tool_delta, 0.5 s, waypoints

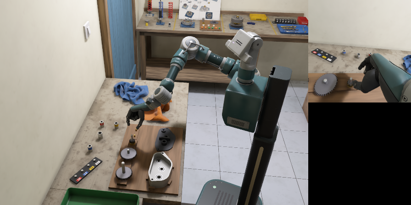R -112 991 1188, -26 89 -36, -87 -6 49, 22, tips 14 21 124, 16 73 125, 6 44 74, -10 40 67, -21 39 60. Base. Camera 1128, 0 58 81, 100 1 0

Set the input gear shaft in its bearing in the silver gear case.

R499500506501499499499t500502500i499498500m500500500r500500499l500500500 B500499500
